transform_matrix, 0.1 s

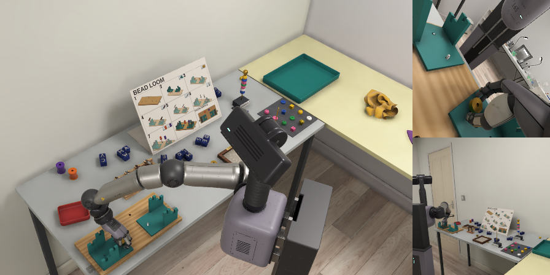R 471 67 839, 0 0 -100, -98 19 0, 34, tips 13 16 104, 20 62 105, 6 63 105, -8 34 55. Base. Camera -48 847 2210, 22 -70 -68, -93 -35 7
matrix: -0.187 -0.982 -0.002 0.471 -0.982 0.187 0.002 0.067 -0.002 0.003 -1.000 0.839; gripper: 0.034; thumb: 0.013 0.016 0.104; index: 0.020 0.062 0.105; middle: 0.006 0.063 0.105; ring: -0.008 0.034 0.055
base: 0.000 0.000 0.000

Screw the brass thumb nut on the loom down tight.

matrix: -0.168 -0.986 0.001 0.471 -0.986 0.168 0.003 0.067 -0.003 -0.001 -1.000 0.839; thumb: 0.014 0.016 0.104
